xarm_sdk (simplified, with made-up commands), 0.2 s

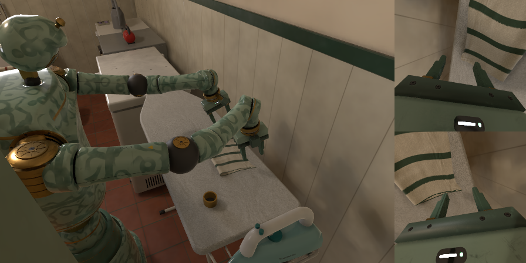R 683 -181 941, 19 0 -98, 97 -14 19, 56. L 686 68 946, 32 -4 -94, -94 4 -33, 65. Camera 260 -738 1561, 28 75 -60, 92 -39 -5
right.set_servo_cartesian([682.8, -181.0, 941.0, 169.1, -1.2, 82.3])
right.set_gripper_position(430)
left.set_servo_cartesian([686.3, 67.7, 946.1, -161.0, -1.7, -93.0])
left.set_gripper_position(499)

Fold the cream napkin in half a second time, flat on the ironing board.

right.set_servo_cartesian([672.6, -182.5, 952.4, 170.6, -1.9, 73.3])
right.set_gripper_position(406)
left.set_servo_cartesian([670.5, 98.7, 973.5, -164.4, -6.4, -93.2])
left.set_gripper_position(584)
